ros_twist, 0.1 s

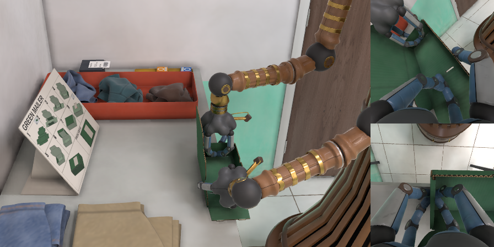R 536 -89 22, 0 0 -100, 69 72 0, 11, tips 0 -16 172, 15 2 171, 3 14 171, -15 -2 171. L 535 116 43, 3 -83 -56, -100 -3 -1, 138, tips 0 79 183, -28 -1 148, -3 -79 186, -23 0 178. Base. Camera 779 1220 976, -8 -84 -53, -100 8 2

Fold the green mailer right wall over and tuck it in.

right_twist: {linear: {x: 0.000, y: 0.000, z: 0.000}, angular: {x: 0.00, y: 0.00, z: 0.00}}
right_gripper: {position: 0.013}
right_thumb: {thumb_x: 0.000, thumb_y: -0.013, thumb_z: 0.002}
right_index: {index_x: 0.011, index_y: 0.000, index_z: 0.002}
right_middle: {middle_x: 0.000, middle_y: 0.011, middle_z: 0.002}
right_ring: {ring_x: -0.012, ring_y: -0.001, ring_z: 0.002}
left_twist: {linear: {x: 0.000, y: 0.000, z: 0.000}, angular: {x: 0.00, y: 0.00, z: 0.00}}
left_gripper: {position: 0.123}
left_thumb: {thumb_x: 0.000, thumb_y: 0.000, thumb_z: 0.000}
left_index: {index_x: 0.000, index_y: 0.000, index_z: 0.000}
left_middle: {middle_x: 0.000, middle_y: 0.000, middle_z: 0.000}
left_ring: {ring_x: 0.000, ring_y: 0.000, ring_z: 0.000}
cmd_vel: {linear: {x: 0.000, y: 0.000}, angular: {z: 0.00}}
